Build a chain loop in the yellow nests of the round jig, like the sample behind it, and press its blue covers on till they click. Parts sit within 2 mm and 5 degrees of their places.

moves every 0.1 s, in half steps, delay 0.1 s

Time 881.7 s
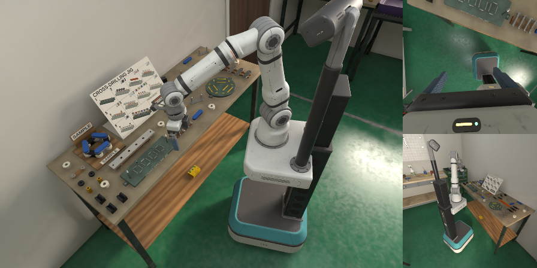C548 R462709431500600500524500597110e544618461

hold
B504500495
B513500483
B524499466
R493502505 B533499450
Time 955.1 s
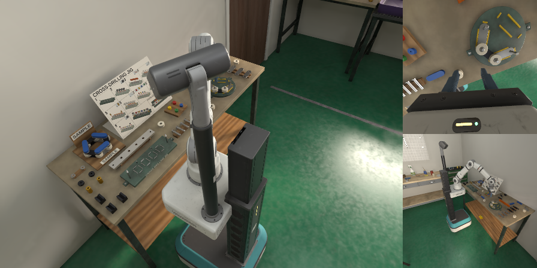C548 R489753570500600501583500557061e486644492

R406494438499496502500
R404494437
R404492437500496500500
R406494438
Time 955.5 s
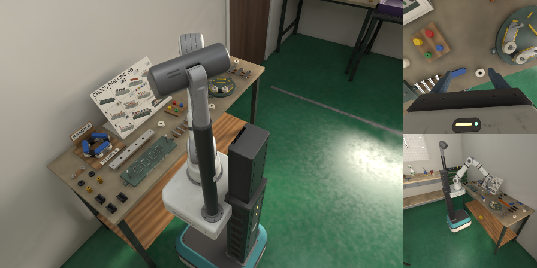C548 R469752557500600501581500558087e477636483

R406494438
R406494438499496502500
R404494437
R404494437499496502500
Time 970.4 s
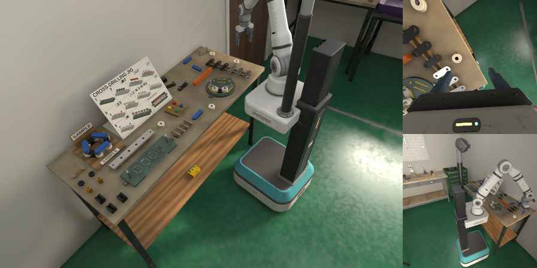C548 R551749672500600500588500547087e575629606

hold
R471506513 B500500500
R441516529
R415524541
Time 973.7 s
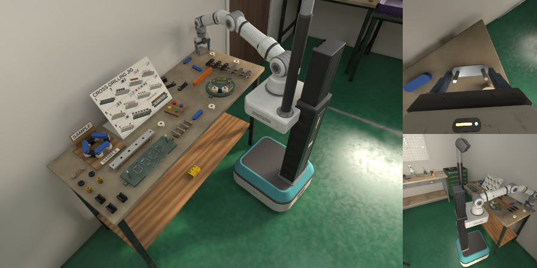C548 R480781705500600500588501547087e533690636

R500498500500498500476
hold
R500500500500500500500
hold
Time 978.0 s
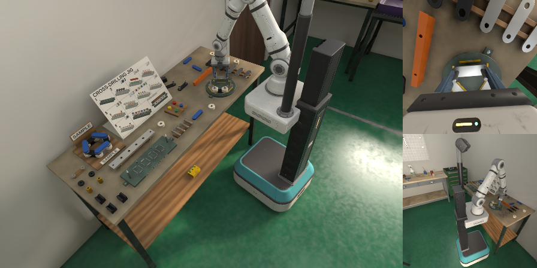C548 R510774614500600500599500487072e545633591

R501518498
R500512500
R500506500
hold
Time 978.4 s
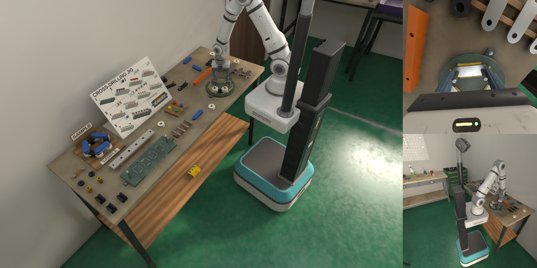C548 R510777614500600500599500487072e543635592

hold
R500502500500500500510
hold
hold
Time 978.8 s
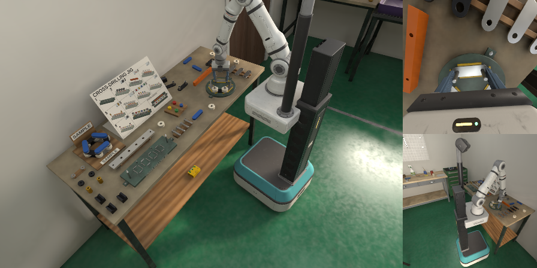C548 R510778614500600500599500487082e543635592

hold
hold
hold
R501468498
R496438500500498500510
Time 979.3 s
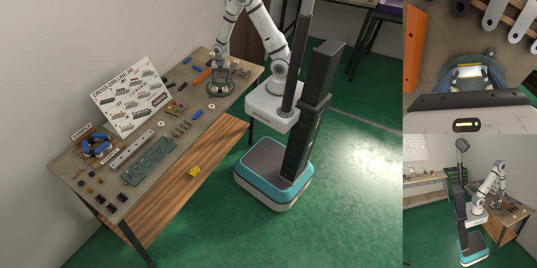C548 R509776614500600500599500487082e544634591

R471430499500492500500
R440446500500486500500
R409470500500482500500
R395490500500478500500
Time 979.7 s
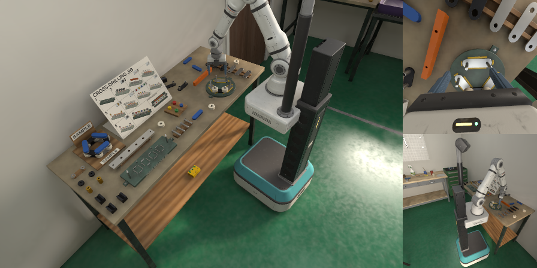C548 R496764614500600500600500498092e546631586

R389502499500476500500
R388504501500476500500
R389502499500476500500
R389502499499478502500
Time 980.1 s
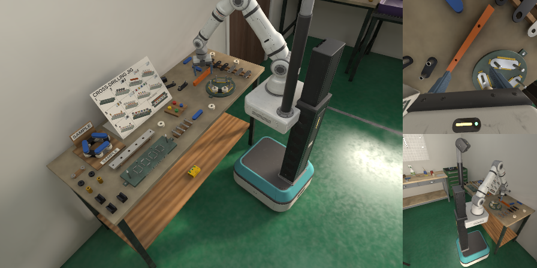C548 R476765614501600500599499513092e534639586

R389502499499478502500
R389504499500476500500
R389502499502476501500
R389502499501476503500
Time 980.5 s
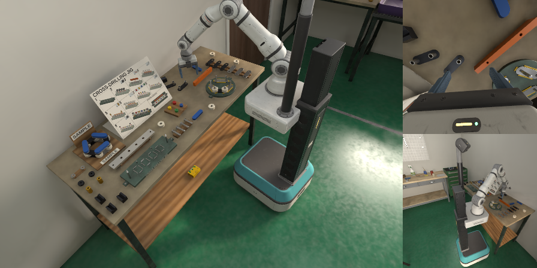C548 R450765613501600500595499531092e521650587

R389502499499476502500
R391504500499478502500
R400512500500482500500
R415520501501486503500
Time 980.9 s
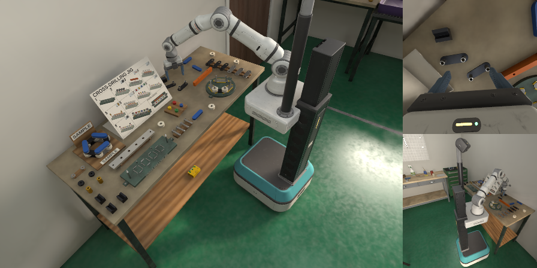C548 R430767613501600499590500544092e509666587

R444524501501492503500
R469522500
R487516498
R496510500
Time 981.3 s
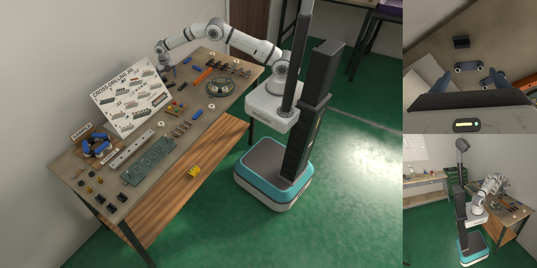C548 R422771613500600500588500547092e504676587

R500506500500498500500
hold
R500500500500500500500
hold
hold
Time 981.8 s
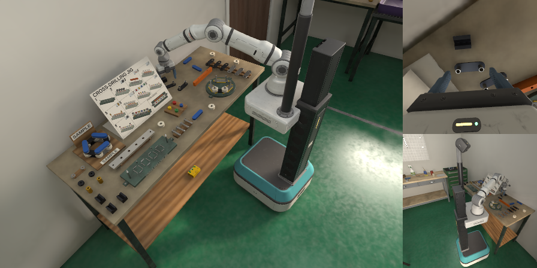C548 R422772613500600500588500548092e504677587

hold
R502514496
R501530494
R501538494
R499536497
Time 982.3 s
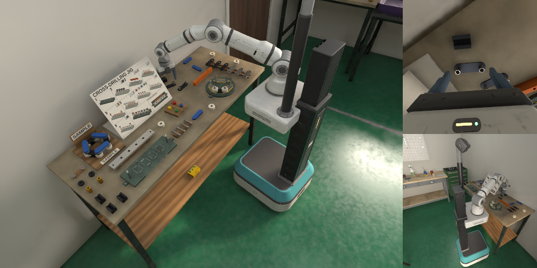C548 R422776612500600500588500548092e503679587

R501528498
R500520500
R500512500
R500504500
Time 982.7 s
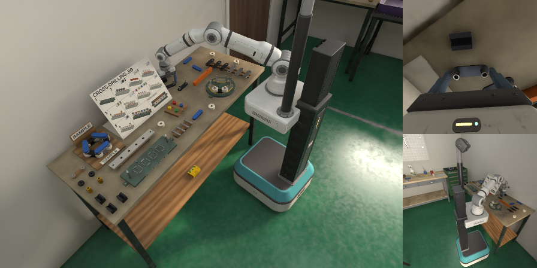C548 R422781612500600500588500548092e502681587

hold
R500498500500500500475
hold
hold
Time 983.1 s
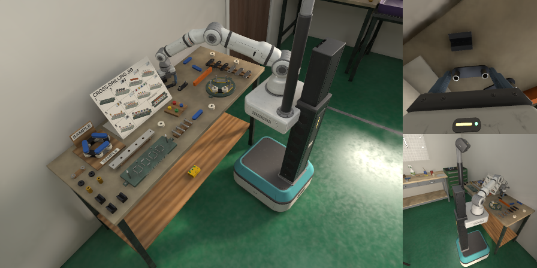C548 R422782612500600500588500548083e502682587

hold
hold
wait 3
R501466498
R503432499
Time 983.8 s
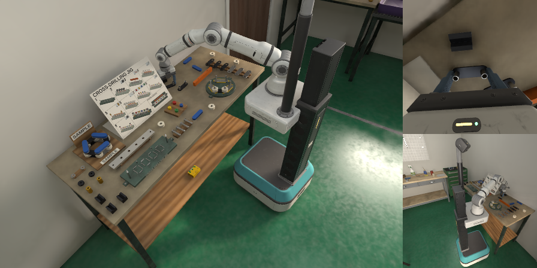C548 R422782612500600500588500548077e502680587

R514404498500498500500
R532404498500496500500
R563426498500490500500
R594458495500484500500
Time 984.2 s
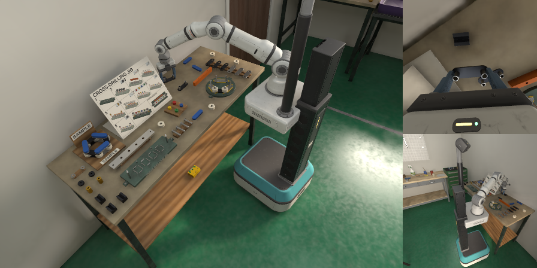C548 R428762612499600500586501551077e510665586

R610486494500482500500
R614498496501482498500
R614502494499482497500
R614502494499480497500
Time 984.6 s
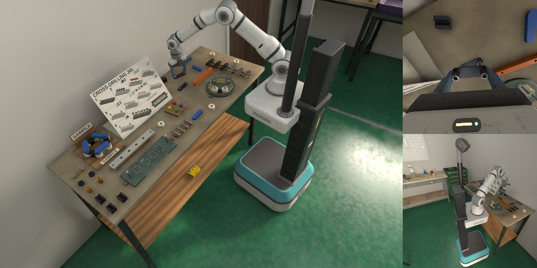C548 R451761611499600500579501561077e523648585

R614502494498482499500
R614504494500482500500
R614504494500482500500
R614502494501480498500
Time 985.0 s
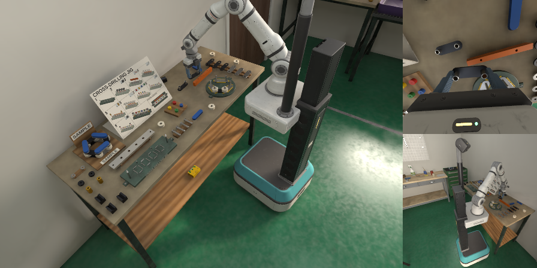C548 R475762610499600500570501571077e535636584

R606502494501482498500
R594502495501486498500
R568502498499490497500
R543500499498492499500
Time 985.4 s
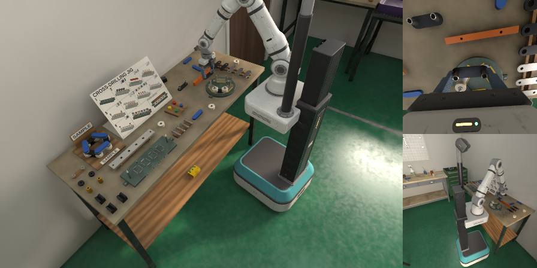C548 R493762609499600500563500578077e545630583

R519504498
R507506499
R500506500
hold
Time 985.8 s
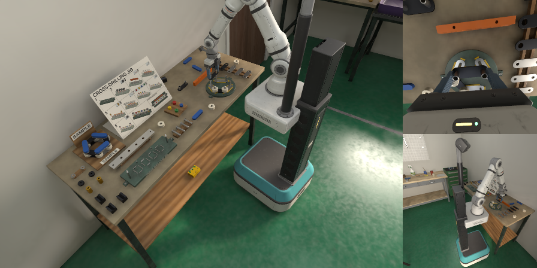C548 R497763609500600499560501580077e546630583

hold
hold
hold
R497508501
R497518501
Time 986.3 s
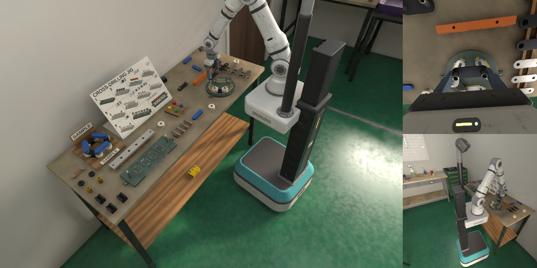C548 R497764609500600499560501580077e545630583

R499520502
R500516500503500499500
R500512500
R501510498500500500500
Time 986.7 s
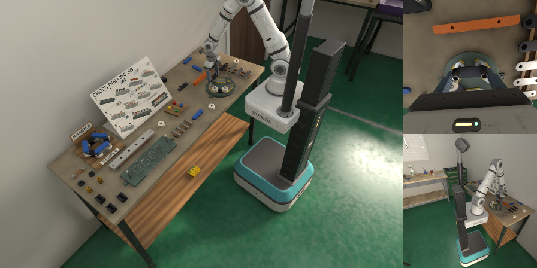C548 R497768609500600500561499580077e543632584

R500506500
hold
hold
hold
R500512500
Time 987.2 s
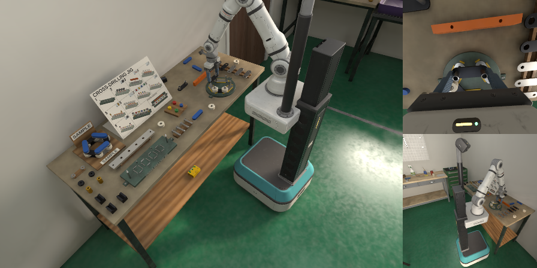C548 R496769609500600500561500580077e542633585

R500526500
R500534500
R500532500
R500526500
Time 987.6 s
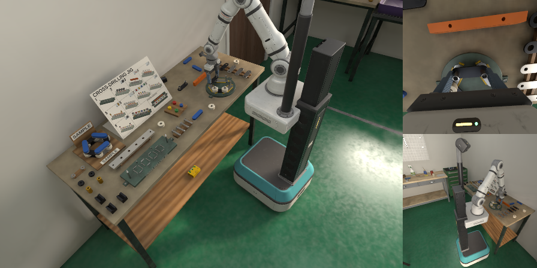C548 R497774609500600500561500580077e538636587

R500520500500500500510
R500512500
hold
hold
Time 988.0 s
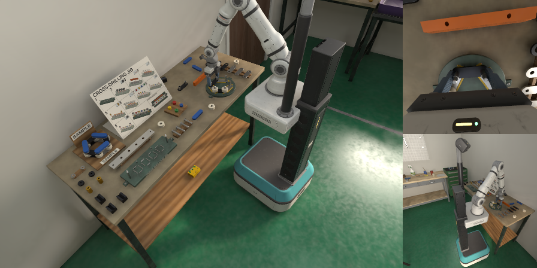C548 R496778609500600500561500579087e536637588

hold
hold
R500468500
R496440500500500500505
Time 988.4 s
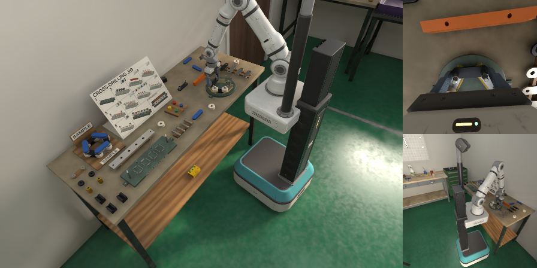C548 R496776609500600500561500580087e537636587

R471430499
R442444500
R412470502
R397492501500498500500
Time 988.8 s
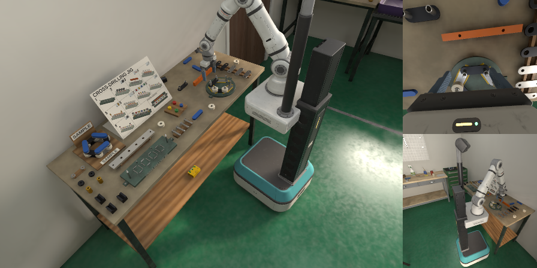C548 R486764609500600500561500580092e539634584

R391504500
R389504499
R391504500500498500500
R393506501
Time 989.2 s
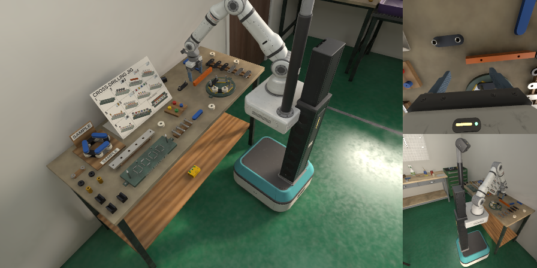C548 R463765609501600500560500580092e527643584

R402514501499498502500
R418522500
R445524500
R469522500
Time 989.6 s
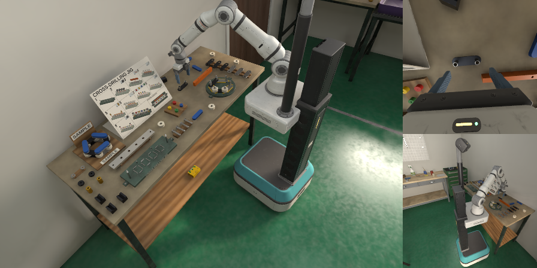C548 R446769609500600499559500581092e517655585

R488516501
R498512499
R500506500
hold
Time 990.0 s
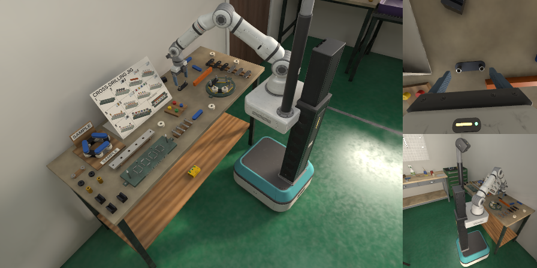C548 R444772609500600499559500581092e515657585

hold
hold
R503514499
R504530497
R504540497
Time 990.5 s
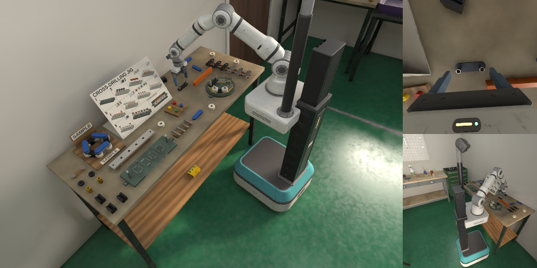C548 R445775609500600499559501581092e514658586

R501538498
R500530500
R500520500
R502510501
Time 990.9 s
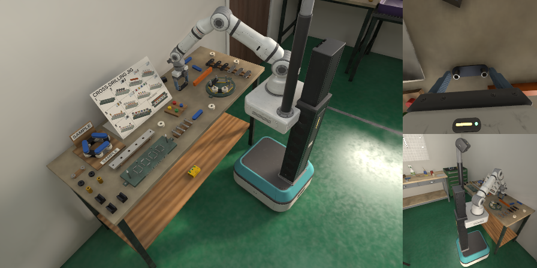C548 R445781609500600499559500581092e512662586

hold
hold
R500500500500500500476
hold
hold
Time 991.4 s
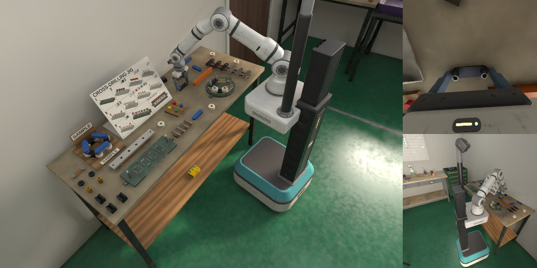C548 R445782609500600499559500581091e512662586

hold
hold
hold
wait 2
R500466500
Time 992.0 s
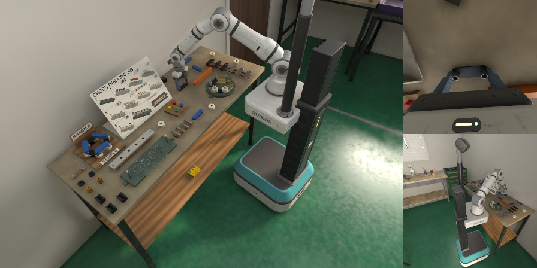C548 R445782609500600499559501581077e512662586

R503434499
R512406499502496501500
R528402498500490500500
R555424498500478500500
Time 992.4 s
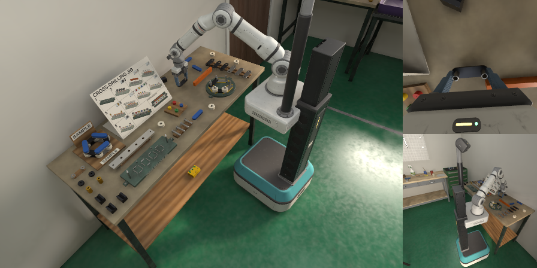C548 R446768609499600500557500582077e519652584

R582458496500468500500
R597484494501462498500
R598496495501462498500
R600502496499462497500
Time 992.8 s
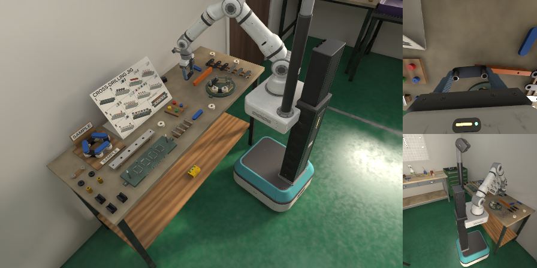C548 R463760608499600500537500593077e531640582

R600504496498462499500
R600502496500460500500
R598502495500460500500
R598502495501462498500
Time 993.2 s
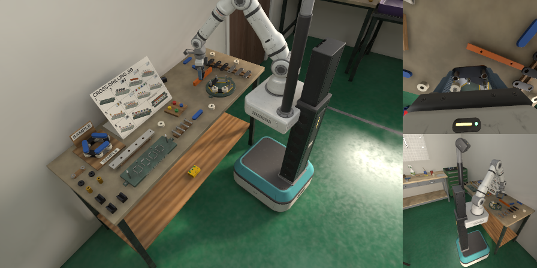C548 R484761607499600500510500600077e542632582

R598502495501462498500
R600502496501462498500
R598502495500462500500
R591502496500464500500
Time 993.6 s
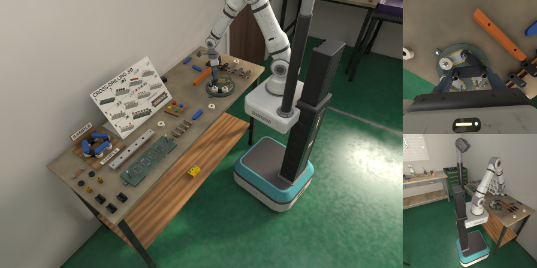C548 R504762606500600500483500598077e553626581

R580502497499468497500
R559500498499476497500
R538502499500486500500
R518504500500494500500
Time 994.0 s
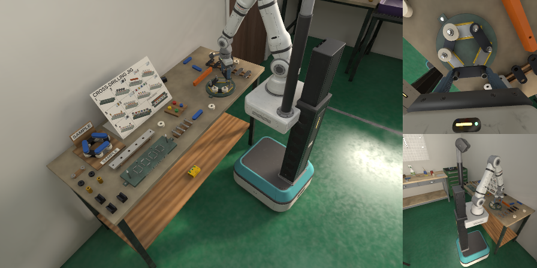C548 R520762605500600500462500593077e559623580

R504508500
hold
hold
hold
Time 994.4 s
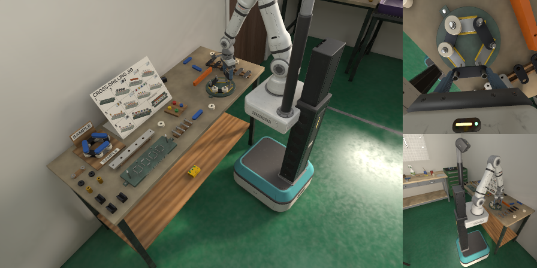C548 R520763606500600499462501592077e559624581

hold
hold
R502510501
R504518502502498501500
